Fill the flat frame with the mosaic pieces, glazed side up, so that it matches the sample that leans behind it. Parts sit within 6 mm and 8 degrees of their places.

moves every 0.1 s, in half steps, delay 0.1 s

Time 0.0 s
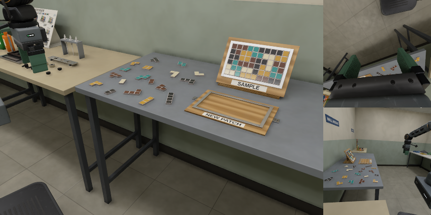C530 R409562420500600500435500576094e331486442

hold
R500504500
R500514500e500514500
R500526500e500528500
R500538500e500538500
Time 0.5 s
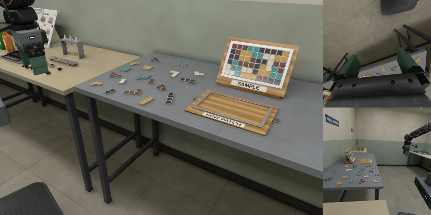C530 R409565420500600500435500576094e332489442

R500546500e503540499
R500550500e503540499
R500544500e502540501
R500542500e500540500
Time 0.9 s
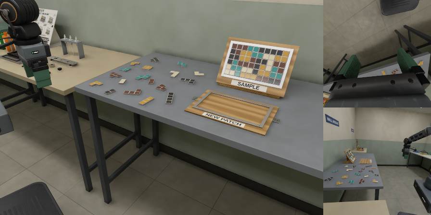C530 R409575420500600500435500576094e332498442

R500536500e500540500
R500536500e500540500
R500538500e500540500
R500540500e500540500
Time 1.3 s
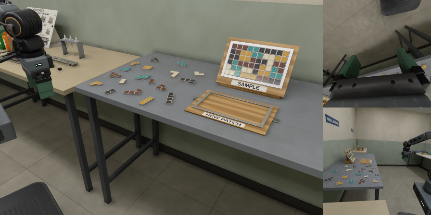C530 R409584420500600500435500576094e332507442

R500540500e500540500
R500540500e500540500
R500540500e500540500
R500538500e500540500
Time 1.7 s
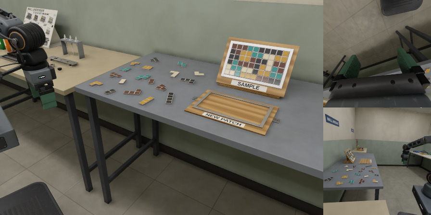C530 R409593420500600500435500576094e332515442

R500534500e497540501
R500524500e495538502
R500510500
hold
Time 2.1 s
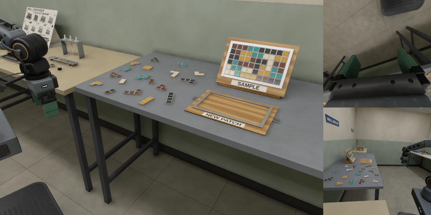C530 R409598420500600500435500576094e331523442

hold
hold
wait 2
B500500497
B500500489
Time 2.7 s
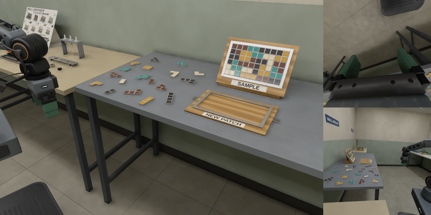C530 R409598419500600500435500576094e331522442

B500500479
B500500469
B500500461
B500500454
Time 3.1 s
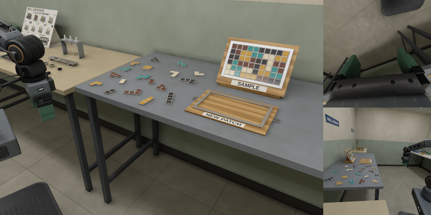C530 R408598412500600500441500581094e332522440

B500500446
B500500440
R499502497 B500500434
B500500430
